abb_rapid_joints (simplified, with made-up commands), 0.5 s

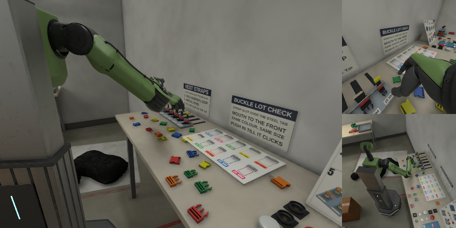R joints 0 49 102 -110 141, 392 -566 140, 36 -40 -84, -69 -72 4, 28, tips 15 16 124, 15 75 125, 6 43 74, -10 40 66. Torso joints 750. Base. Camera -595 -416 439, 94 -10 -32, -10 -100 1
MoveAbsJ [0.5,49.2,101.9,-109.6,140.8], v10, fine, tool0;
g_MoveTo 28.2;
Set_thumb [15.0,16.2,124.2];
Set_index [15.2,75.2,125.3];
Set_middle [5.9,43.5,74.0];
Set_ring [-9.7,40.2,66.0];
Set_torso [749.7];
Set_base [0.0,0.0,0.0];

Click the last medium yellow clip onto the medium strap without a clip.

MoveAbsJ [-5.9,50.4,107.5,-114.0,156.4], v80, fine, tool0;
g_MoveTo 30.3;
Set_thumb [14.9,15.2,124.2];
Set_index [15.1,77.8,125.5];
Set_middle [6.2,43.5,75.0];
Set_ring [-9.7,40.2,66.5];
